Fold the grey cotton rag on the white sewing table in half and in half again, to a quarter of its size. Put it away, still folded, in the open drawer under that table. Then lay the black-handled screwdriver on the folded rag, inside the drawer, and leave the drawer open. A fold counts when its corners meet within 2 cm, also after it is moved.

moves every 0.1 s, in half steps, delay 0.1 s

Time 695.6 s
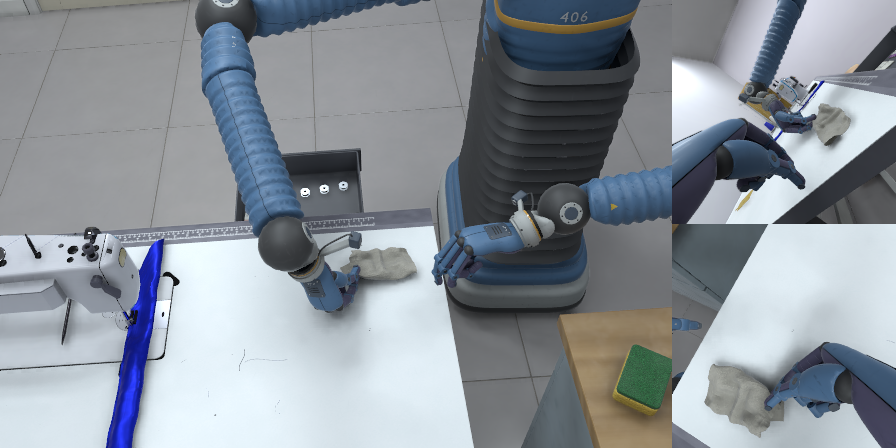C550 R492755434541560568502574433000t516533644i515548643m507536570r491535560e438676531 L534750427453585476585551513003t517470644i515440643m506465581r491469570e701704456

L441472567480474486500e411550500
L435472566480472484500e391520497
L429476556480474484500e376502498
L420486549482478485500e364492502
L414492535485480483500e359482507
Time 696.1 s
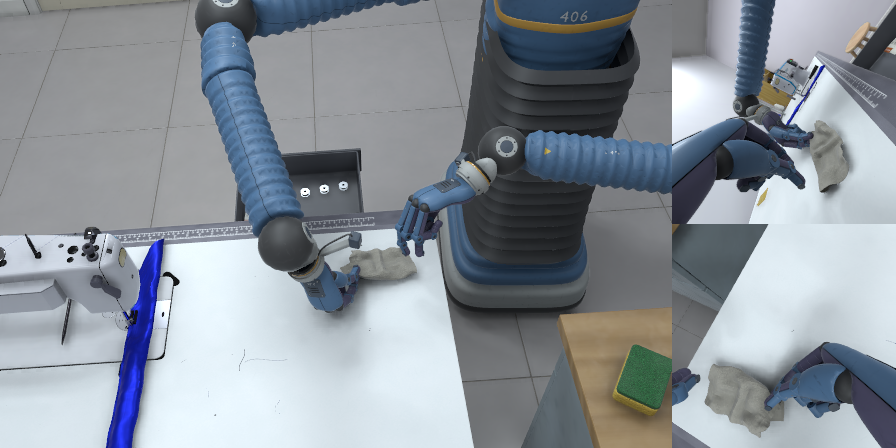C550 R492755434541560568502574433000t516533644i515548643m507536570r491535560e438676530 L519745441471584454587543524003t517470644i515440643m506465581r491469570e678714456

L410496528485480481500e355478515
L408496524485480483500e354476522
L409498522487482483500e358478531
L418502518489482484500e369484537
L429506512488484486500e386508545
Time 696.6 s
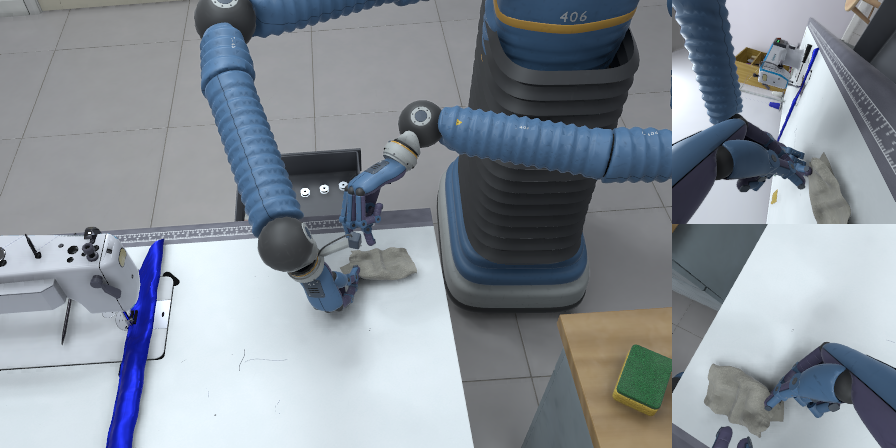C550 R492756434541560568502574433000t516533644i515548643m507536570r491535560e438676530 L496744447494580440587533535003t517470644i515440643m506465581r491469570e642708460

L449516501491492492500e424542539
L467524490496498497500e456546529
L481532480e474532518
R504494501 L485528481
L493526484
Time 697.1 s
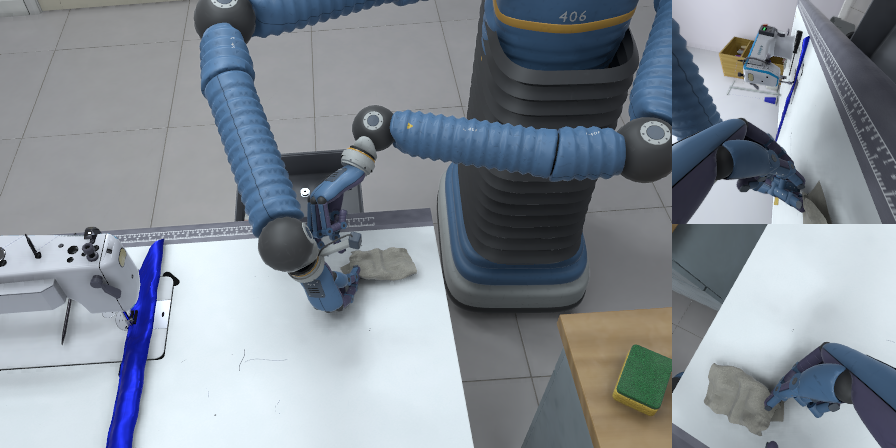C550 R492755434541560568502574433000t516533644i515548643m507536570r491535560e439676530 L484750446505577436587529540003t517470644i515440643m506465581r491469570e625713468

R502496502 L500520488
L510512490
L516504493t498506499
L518502493
L515502495
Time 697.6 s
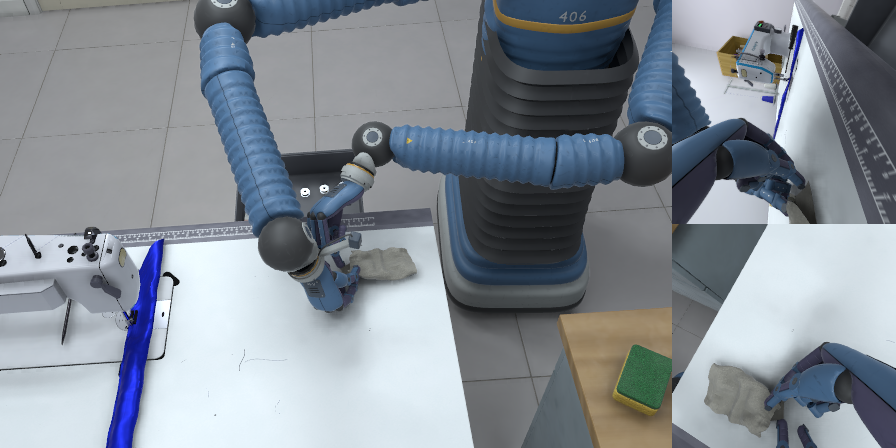C550 R492755434541560568502574433000t516533644i515548643m507536570r491535560e438676530 L484755442504576436587529540003t517471644i515440643m506465581r491469570e626716468

L511500498t499505499
Lm500501500
hold
Lt498504499
hold
L502498500t498503500m500500499
L502502502
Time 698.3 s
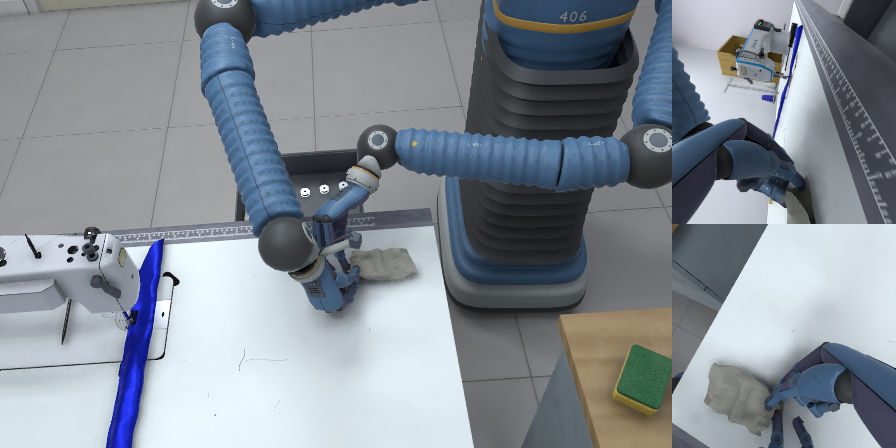C550 R492755434541560568502574433000t516533644i515548643m507536570r491535560e438676530 L486756441504576436587529540004t516473644i515441643m506466581r491469570e628717467

hold
Lt499503500
L502498500
Lt499504500
hold
L502500500
L502502500t500504500
Lt500504500
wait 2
R499496494
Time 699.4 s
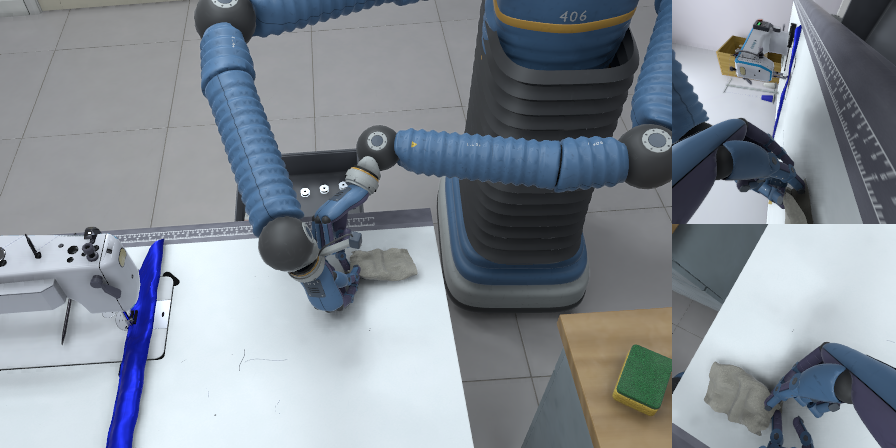C550 R492755434541560568502574433000t516533644i515548643m507536570r491535560e439676530 L485757442504576436587529540006t514475644i515441642m506466580r491469570e627717467

R496496487 Lt501505500
R497496483
R497496485
R497496485 Lt501506500
R497496485
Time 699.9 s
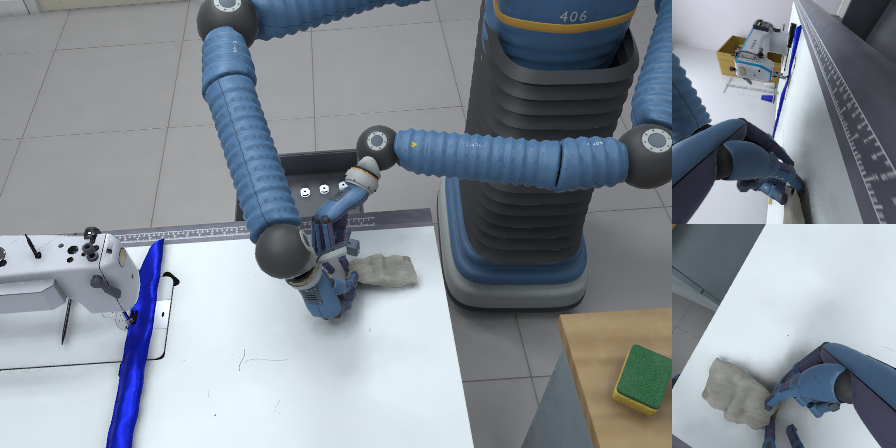C550 R491756430541560568502574433000t516533644i515548643m507536570r491535560e440676527 L485757442504576436587529540007t514475644i515441642m506466580r491469570e627717467

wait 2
Lt502506500
hold
L504500501
L501494506
L496488513t502507500e485496505
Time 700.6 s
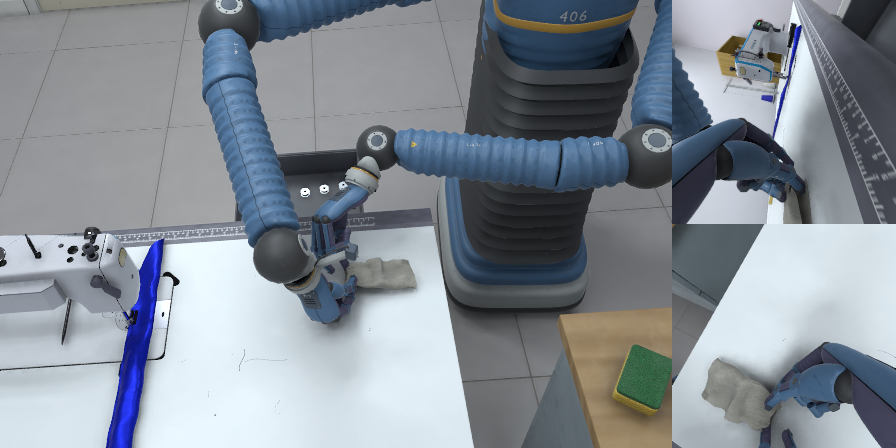C550 R491756429541560568502574433000t516533644i515548643m507536570r491535560e441676526 L485757442504576436587529540007t515475644i515441642m506466580r491469570e627717467

L491484527t501505500e478494508
L491482539e478498510
L502482545t498498500e486504508
L521482542t498496500e502502500
L543484532t498496500e524502490
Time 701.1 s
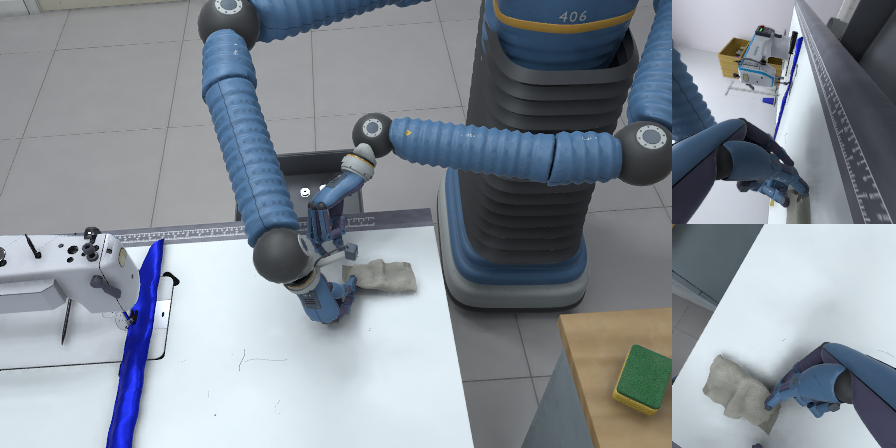C550 R491756429541560568502574433000t516533644i515548643m507536570r491535560e441676526 L484754449504576436587529540011t517480645i515441642m506466580r491469570e625716468

L559486525e537504484
L569494512503496505500e548516484
R502496500 L570498505505492507500e551522487
L569504498506490509500t499500499m500499501e553528489
L566506496508488512500e552530491
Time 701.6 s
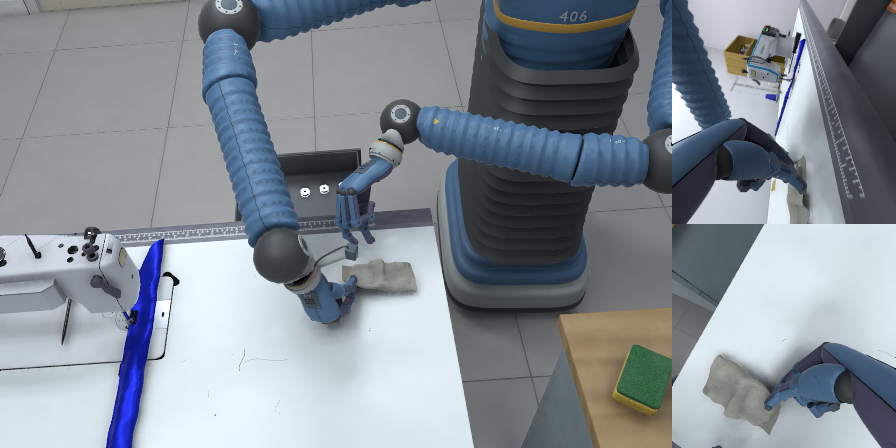C550 R491756429541560568502574433000t516533644i515548643m507536570r491535560e441676526 L499752454503578437585531543008t516476645i515441642m506466580r491469570e637718464

L558506494508490510500
L545504496507492507500
L525500498
L510498500
hold
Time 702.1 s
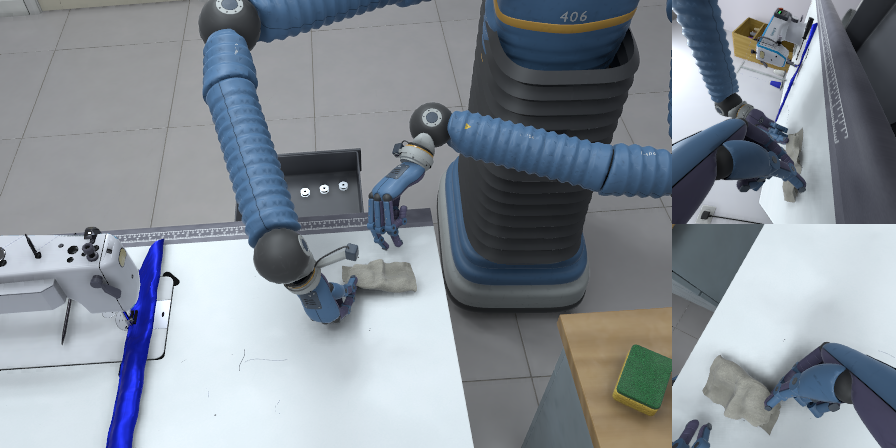C550 R491756429541560568502574433000t516533644i515548643m507536570r491535560e441676526 L512754453501581442579535551006t516474644i515441643m506465581r491469570e649724462

Lm500500501
R502496502
Rt499505500i501495498m500499500r500499501 Lt499501499i500502500
Rt499494501i500506499m500500502r500498504
Rt498481501i499520500m500498508r500497508
Rt498476500i499525500m500500506r500497508
Ri500520500m500501505r500499506
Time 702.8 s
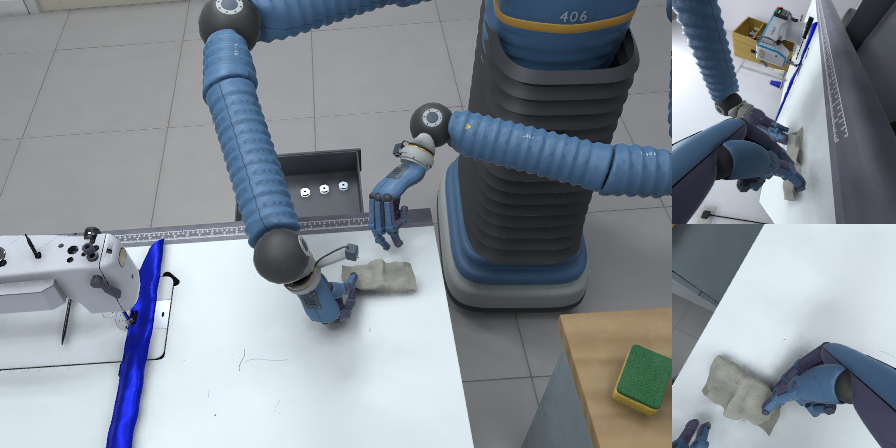C550 R491756429541560568502574433008t517522645i515556641m506534574r491532566e441676526 L512754453502581442579535551004t516472644i515442643m506465581r491469570e649724462

Ri500520501m500500503
Ri500520501m500499504
Ri499522502m500500502
Ri498524503m500500502 Lt499503498
Ri498525503m500500502 Lm500500501
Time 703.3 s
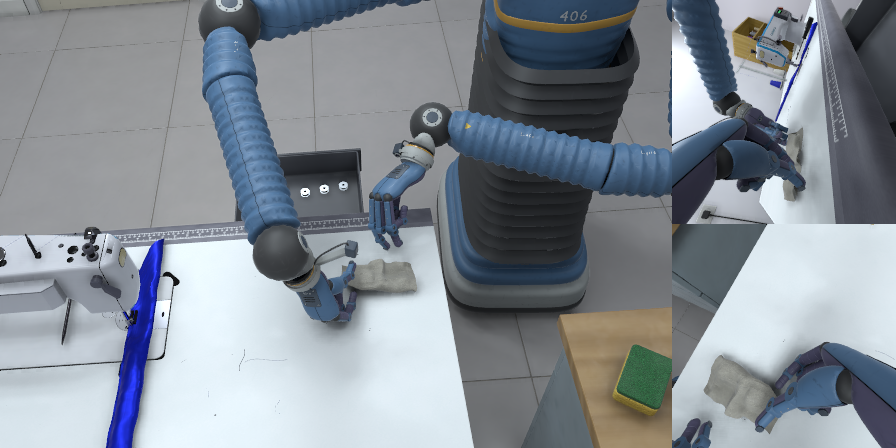C550 R491755429541561567502573432026t516509644i516563640m506535578r491531570e441676526 L512754453502581442579535551003t516472644i515442643m506465581r491469570e649724462

R502506502i498526502
Ri498527502
Ri497528502
Ri497529501
R501506496i497531501 L508492503502498502500
R501502484i497532501 L521482508503494507500
R502496478500502502500i497532501 L540472513505490515500e531514497
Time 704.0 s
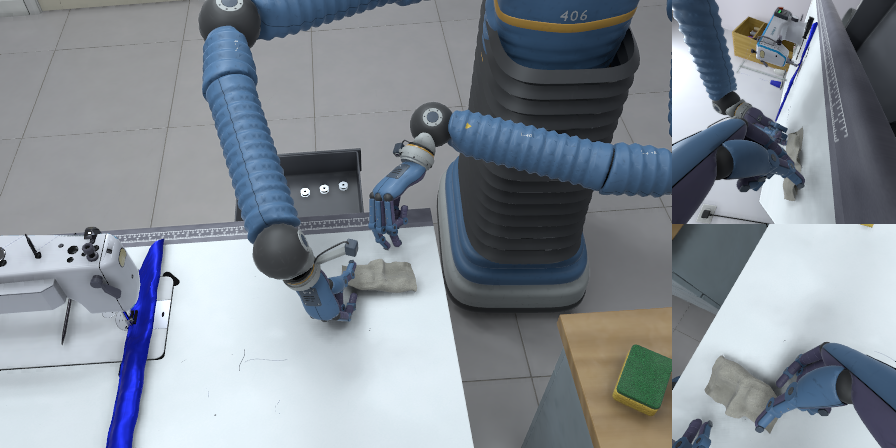C550 R491754428541561567502573432028t516508644i516568641m506535579r491531570e441676526 L512754453502582442578535551001t517469644i515442643m506465581r491469570e650724462

R503488482491506504500i497531500 L562464517508486522500t499506499e551522497
R503476494476512508500i498530500 L580466520510486526500e567534500
R503462507457520515500e461488580 L588480518510488526500e582546505
R505456519450530519500i499514500e455490602 L591498514510490526500e594554511
R513456527455538522500i500496501 L594510511508492526500e601554516
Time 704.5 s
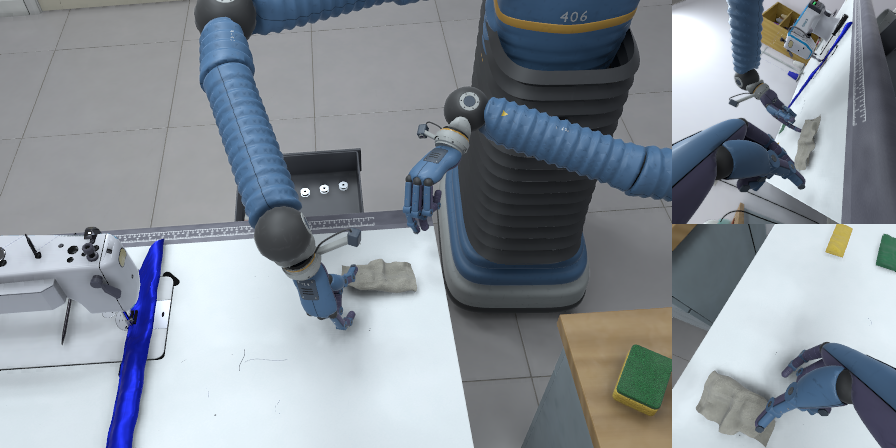C550 R491750424542575551492560420042t516508644i513596642m506535579r491531570e437674533 L528748457491585448564545562002t517471644i515442643m506465581r491469570e665731461

R521468530469548527500i502478501 L594516509508492526500t498504499e604554523
R523482529485560528500i502477500 L590520506508492526500e602554531
R525490529497566528500i501484499 L581516504506494521500e590546530
R527498529501568529500 L560514503503494515500e568536527
R527502531503570531500i500498500 L538508503502496511500e542522518
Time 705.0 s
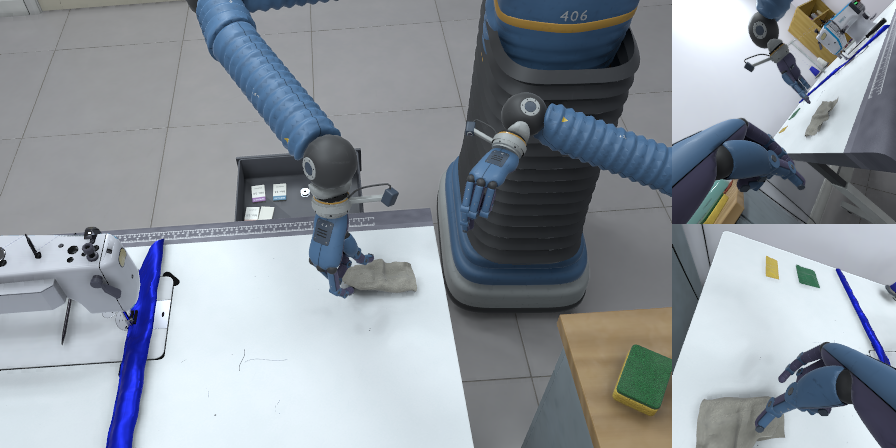C550 R495744429535593513442532425032t516509644i515576642m506535579r491531570e432671549 L551752460474585453548553569002t517471644i515442643m506465581r491469570e694745468

R529498532503570531500 L516502503t499504499
R529502534503568529500
R529502532503566527500
R526502527504556525500e540476424
R521500518505540519500e536476437 L502496502
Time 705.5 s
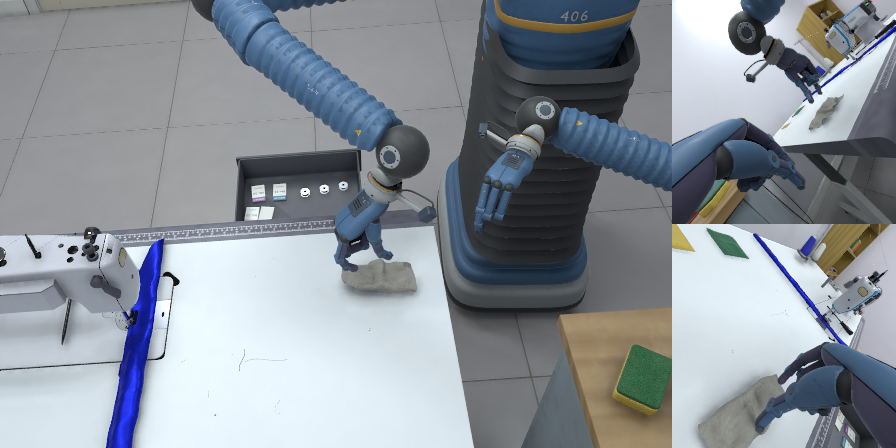C550 R501745436513599497404512476031t516508644i515574642m506535579r491531570e438665535 L555754460471584454545555571002t517471644i515442643m506465582r491469570e699748470

R514498513504526511500
R507498507503512505500
hold
hold
hold
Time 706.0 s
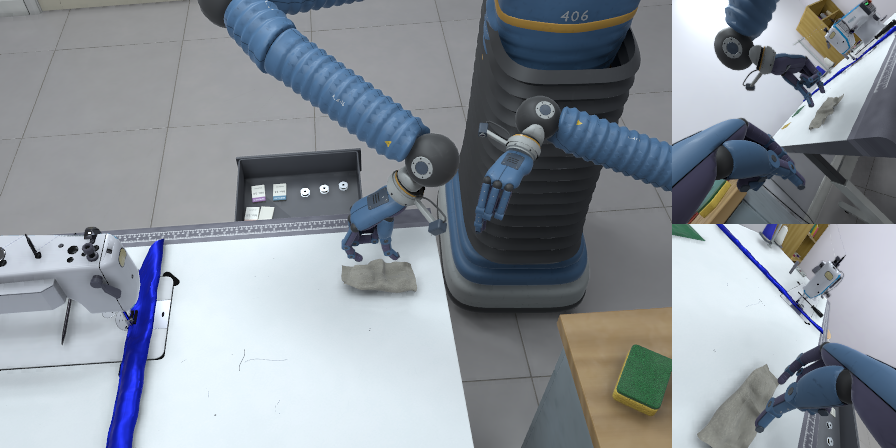C550 R503746439503600498400503497031t516508644i515574642m506535579r491531570e443661526 L555754460471584454545555571002t517471644i515442643m506465582r491469570e699747470

R497498504498490498500 L489492492504502503500
R493498507497478493500 L475488481507504507500
R484496511494464487500 L460484473510504510500
R479496513491452482500 L453484469512504510500e474500495
R475496516489444480500 L451482467514506513500e473496493
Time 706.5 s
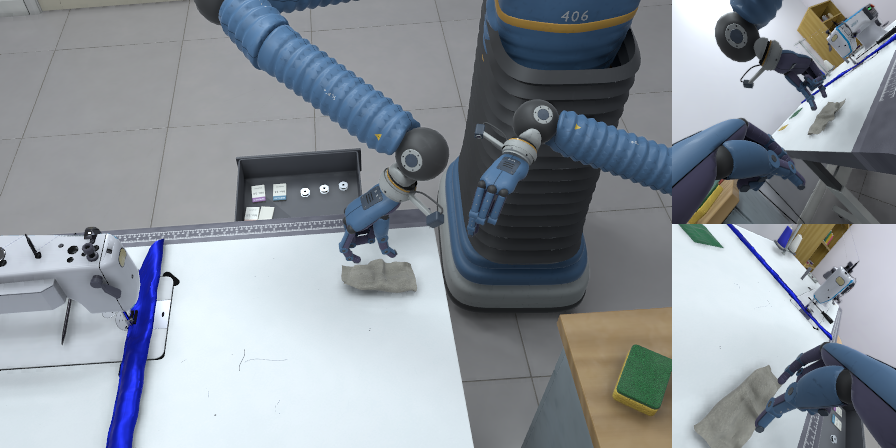C550 R501746439508600497402508481031t516508644i515574642m506535579r491531570e438664534 L550752456467585458544553572002t517471644i515442643m506465582r491469570e696748470

R477498516490440478500 L451482465514506513500e474498495
R479500516490438478500 L453482465514506513500e472502497
R481498517490436478500 L453480465514506513500e470500497
R482500519498436477500 L451484465514506515500e468500496
R485502518506436479500 L451482467514506515500
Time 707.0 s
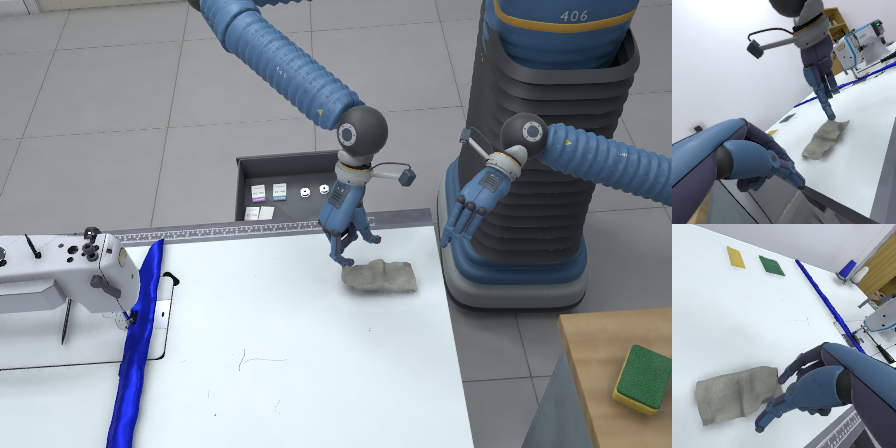C550 R496747443529596499429521432031t516508644i515574642m506535579r491531570e428676561 L536748447456585472543547577002t517471644i515442643m506465582r491469570e689747468

R489504516509438481500 L451484465514506513500
R494504519511438482500 L451486467512506512500
R496504520513440482500 L456494472508504510500
R499504518511446484500e504492480 L461504479505502507500e465502502
R500502512508460489500 L466512484
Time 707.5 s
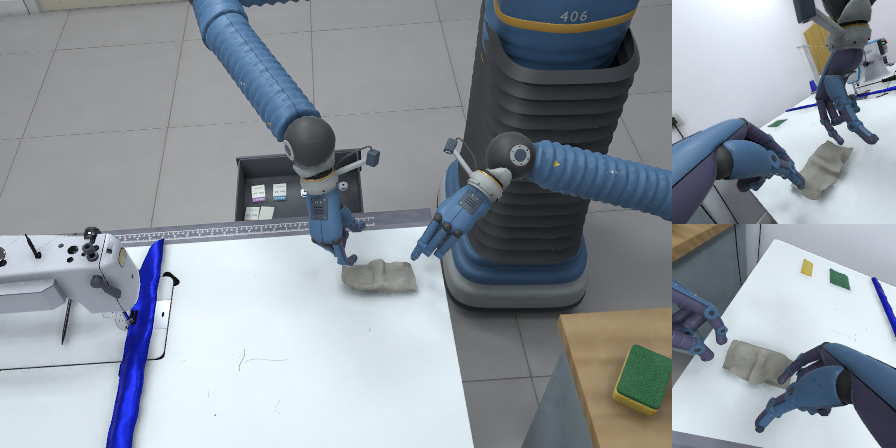C550 R494748450538588528482537409031t516508644i515574642m506535579r491531570e426680569 L522746439446583484542543580002t517471644i515442643m506465582r491469570e680746467

R501498508505474493500 L470516486
R503500509503486496500 L475520491
R501496504 L481520493
L490518498
L498518500
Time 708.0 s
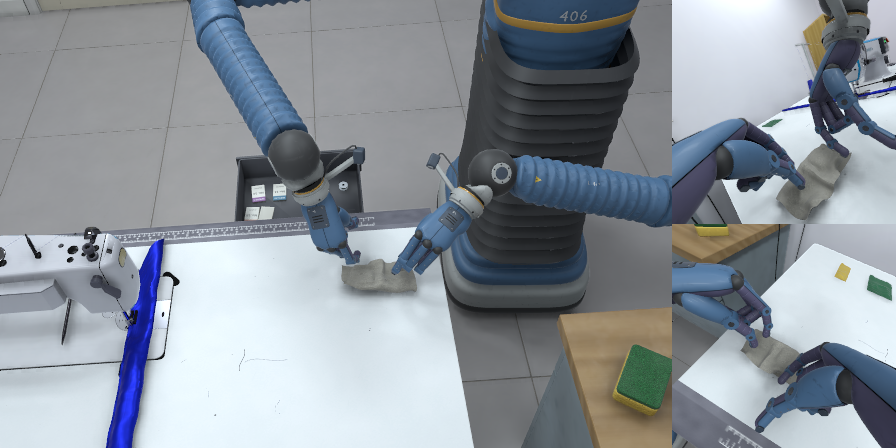C550 R493749452536585540505541409031t516508644i515574642m506535579r491531570e427679566 L514751435445582485542542580002t517471644i515442643m506465582r491469570e673748469

L502516500
L502514500e495506503
L502508502
hold
Lm500500499
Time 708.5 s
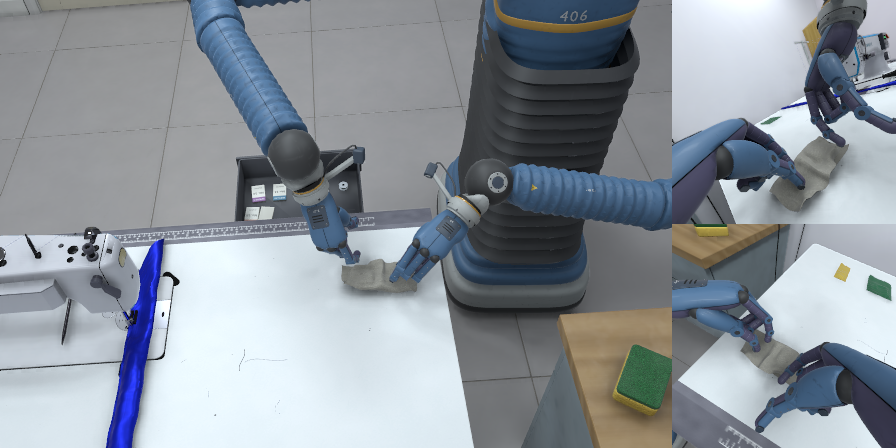C550 R493749452536585540504541409031t516508644i515574642m506535579r491531570e427679566 L513756435445582485541543580002t517471644i515442643m506465582r491469570e673750470

hold
Lt498504500
L500498500
L498500500t498503500
L498502502
L498504502t498502500
hold
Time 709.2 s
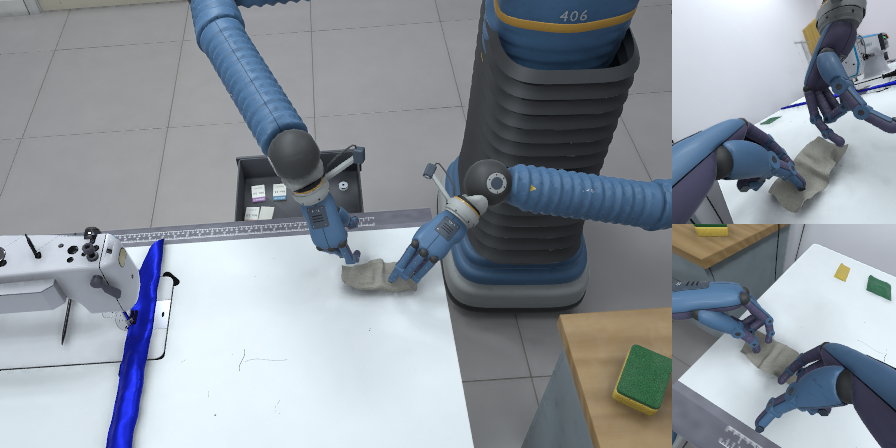C550 R493749452536585539504541409031t516508644i515574642m506535579r491531570e427679566 L512756435445582485542543580004t516473644i515442643m506465581r491469570e673750470

Lt498504500
Lt497504500
Lt497505500
R506496501 L502504500500500500500
R519496495 L500504500t496505500
R535498488 Lt496506500
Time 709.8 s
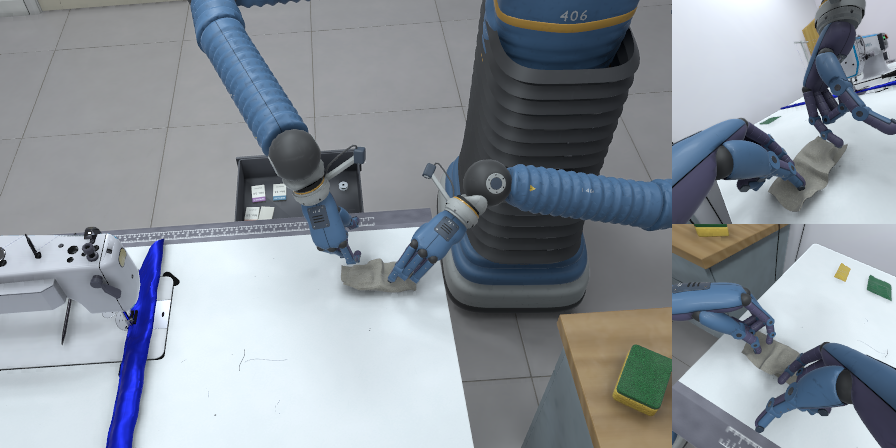C550 R494749452536585539504541409031t516508644i515574642m506535579r491531570e427679566 L512756435445582486542542580003t516472644i515442643m506465581r491469570e673750470

R546500484
R548504484 L502506500t496506500
R534512490
R515520497 Lt496507499
R500520500
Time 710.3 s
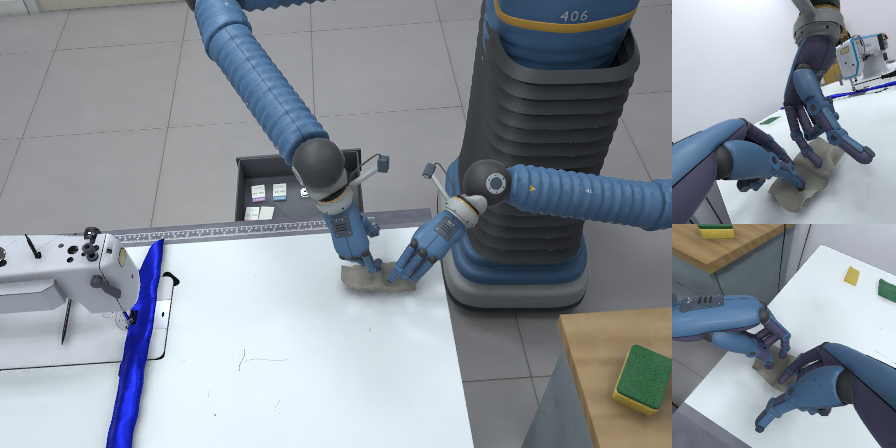C550 R503752448535585540504541409031t516508644i515574642m506535579r491531570e428677558 L512756435444582486542542580004t515473645i515442643m506466581r491469570e672750470

R494514501 Lt496508499
R487506502e502500500
R481500503e502496502
R477498502e499500504 Lt496509499
R478498500
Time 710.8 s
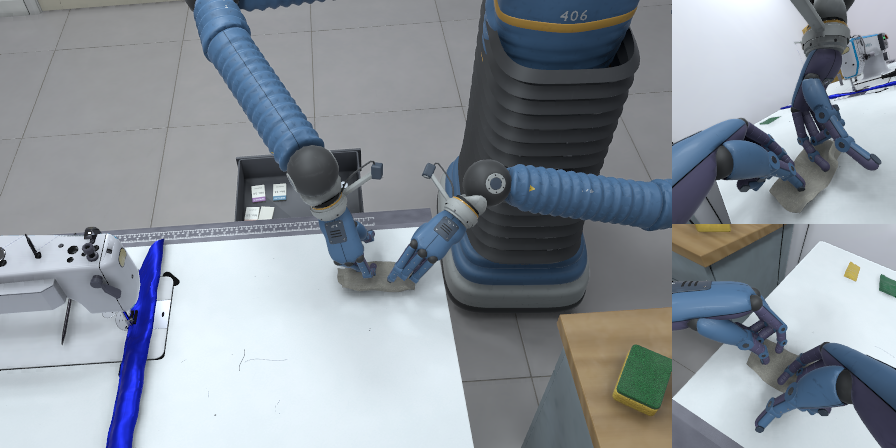C550 R500755448536585539504541409031t516508644i515573642m506535579r491531570e428677558 L512756435444582486542542580004t515473644i515442643m506466581r491469570e672750470

R480498500 Lt495509499
R479498502 Lt495510499
R477498502i499502501
R478498500
R478496500i499503500
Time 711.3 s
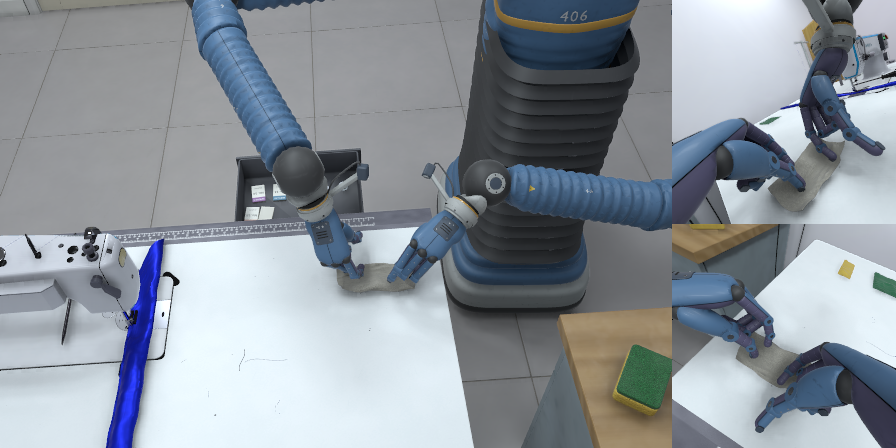C550 R494755448536585539504540409030t516508644i515572642m506535579r491531570e428678561 L512756435444582486542542580004t516473644i515442643m506466581r491469570e672751470

R479498502i499504500 Lt494510499
R479498502i499504500 Lt494511499
R480498500
R478498500
R480498500i499504501
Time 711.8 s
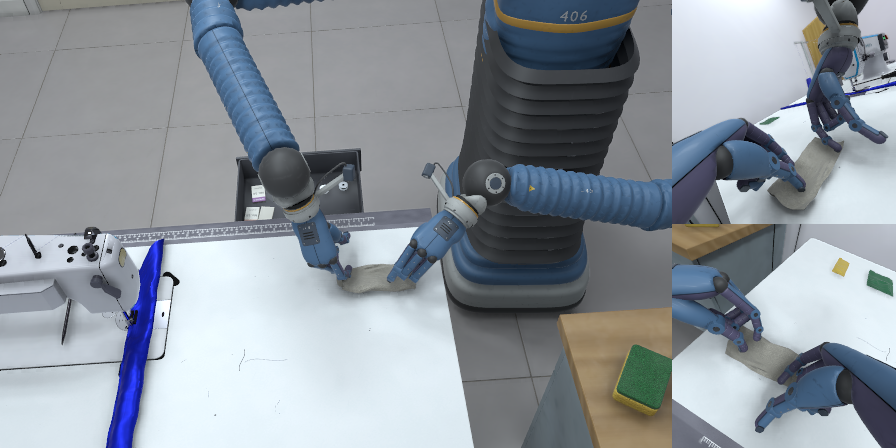C550 R488755448536585539505540409031t516508644i515573642m506535579r491531570e427679563 L512756435444582486542542580005t515473644i515442643m506466581r491469570e672751470

hold
R498498502 Lt494511499
L502508498
hold
L504508501t494511498
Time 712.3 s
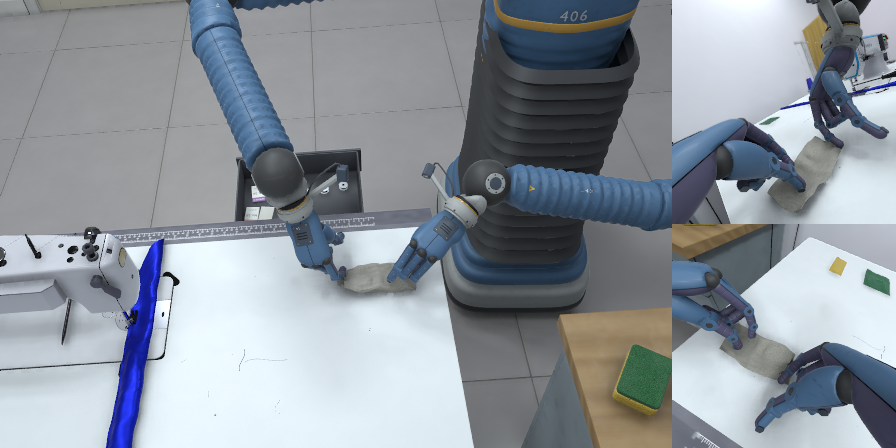C550 R486755447536585539505540409031t516508644i515574642m506535579r491531570e427679563 L512756435444582486542542580005t515474645i515442643m506466581r491469570e672751470

R498496502i499502500
R494490499
R491486496 Lt493512498
R492490490502500500500i500499500
R494500489i501498500
R499508494
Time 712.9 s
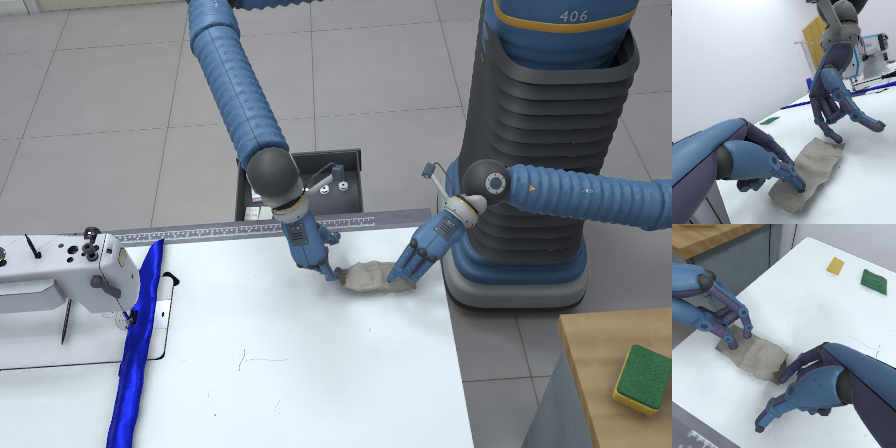C550 R484754446536584540504541409032t516508644i514576642m506535579r491531570e427679563 L512756435444582486542542580006t515474644i515442643m506466581r491469570e672751470

R502508500
hold
L502506500
hold
hold
Ri499503501 L506492501
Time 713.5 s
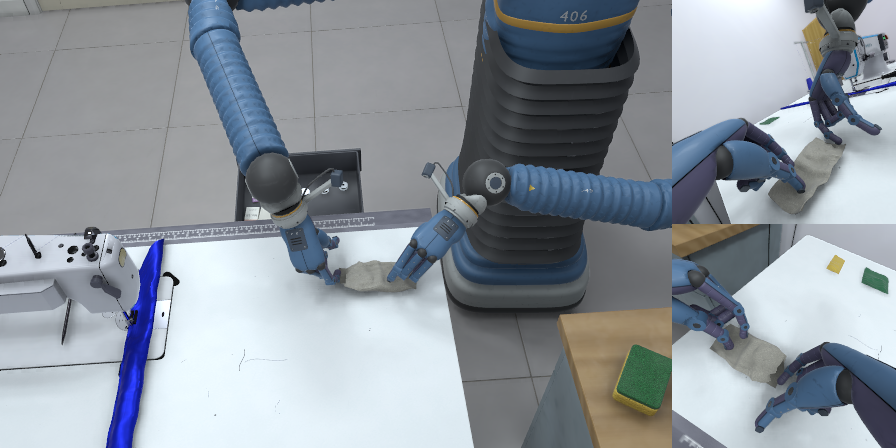C550 R483755445536584540504541409030t516508644i515572642m506535579r491531570e427679562 L512756435444582486542542581006t514475644i515442643m506466581r491469570e672751470

L510486500
Ri499504501 L514484502t496509499
Ri499505501 L519482507500500500500t501499500
L522484512t502496500
R502500502i499505501 L522492512
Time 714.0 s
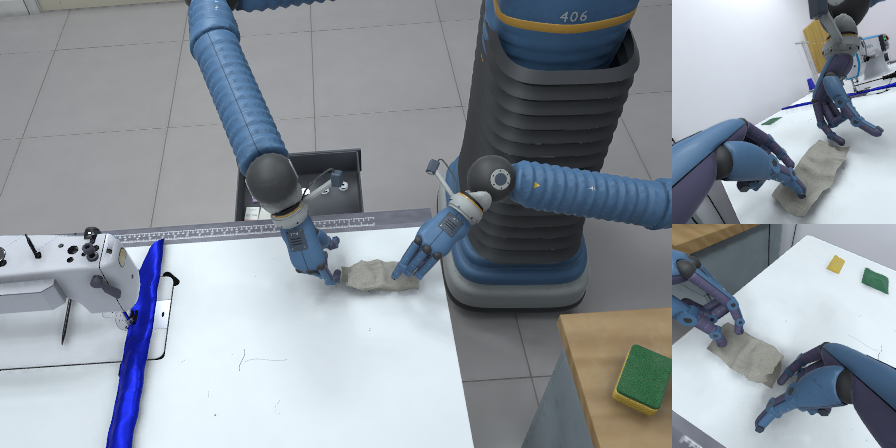C550 R484755445536584540504541409030t516508644i515572642m506535579r491531570e427679562 L514753435445582485542542581009t513479644i515443643m506467581r491469570e674750469

Ri499505501 L515498509t500498500
Ri499506501
hold
Lt500500499
Ri499507502
Lm500500501
Ri499508502 L502496500
hold
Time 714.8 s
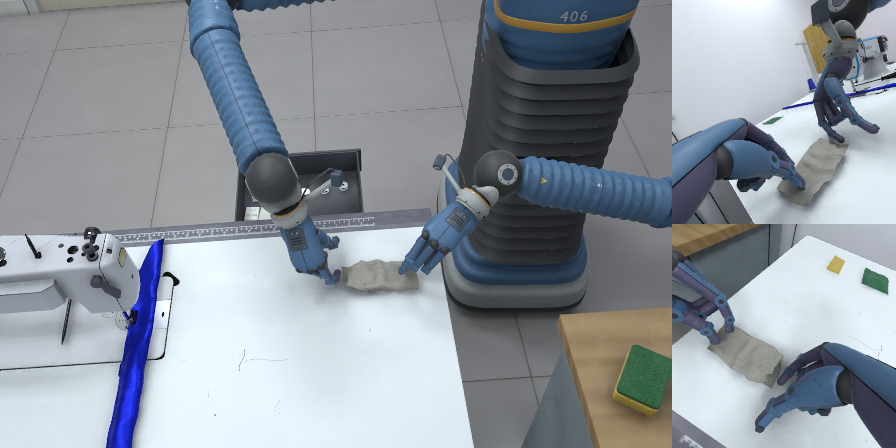C550 R483755445536584540505541409030t516508644i515572642m506535579r491531570e427679562 L517753437445582486542542581003t516472644i515442643m506466581r491469570e677750470

Ri499509501
hold
Ri499510501
hold
R504496503 L506498503
R506490503500502502500i499511501 L509502508
R509488504i500510501 L510506510e506502501
R516494503 L507508507
R516500501i500503501 L503510505
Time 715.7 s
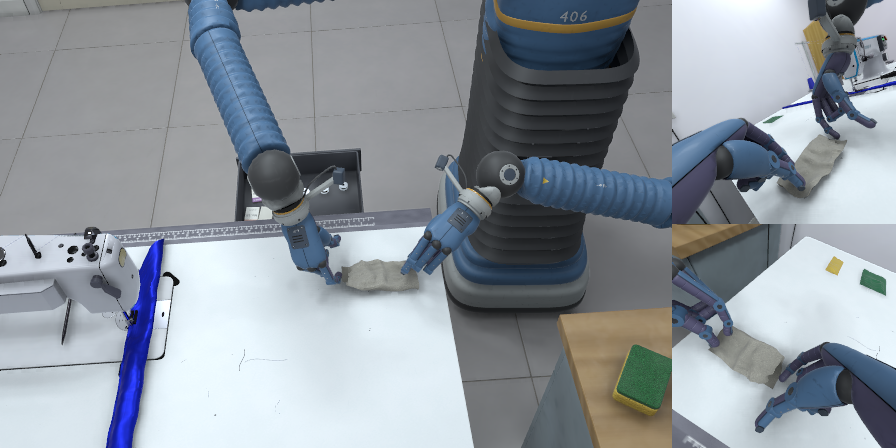C550 R484754445535585539503541409034t516508644i515581643m506535579r491531570e427679562 L519754438445582485542542581003t516472644i515442643m506466581r491469570e678751470

R510508502i500500501 L502512502
R506510503i500500501 L502508502
Ri500500501
Ri500501501
Ri499502500 Lt498505500m500500499
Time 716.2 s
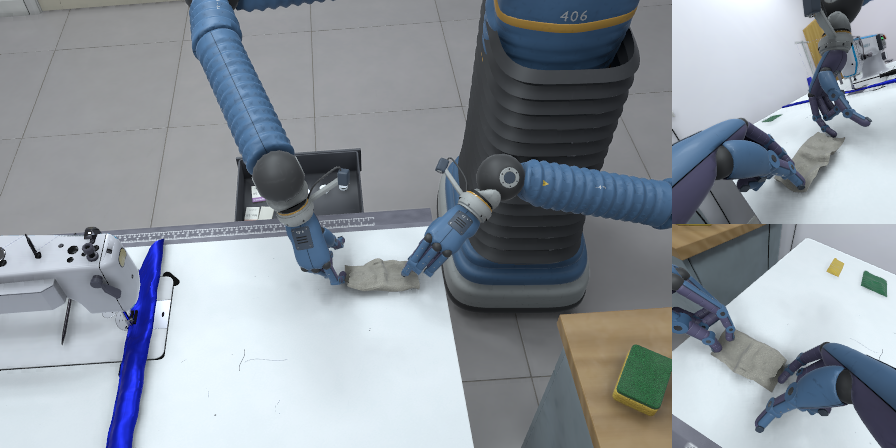C550 R486755445536585538503540408032t516508644i515575643m506535579r491531570e427679561 L519756438445582486542542581002t517471644i515442643m506466581r491469570e679752471

Lt497506500
R501496506 L502494500
R499484504i499503501 L504480501t496506500
R500472502 L511468506498500498500
R502466502500504502500i500499500 L520462512494498497500t499501500
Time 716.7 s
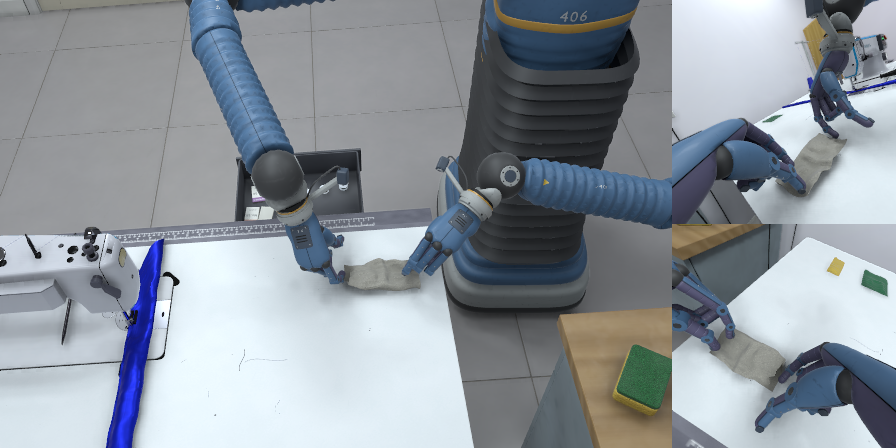C550 R486754445536585539503541409033t516508644i514577643m506535579r491531570e427679562 L519754438445582486542542581007t515476644i515442643m506466581r491469570e679752470

R508468503497516506500i500497500 L536464525491496492500t500499500e518480489
R511474504492534511500 L556472539486496487500e530480489
R518478503487548514500 L571480547482494485500t500499500e538484493
R524480504485558518500 L574492552482492485500e539492499
R530482501486564520500 L572502550482492485500t500500499
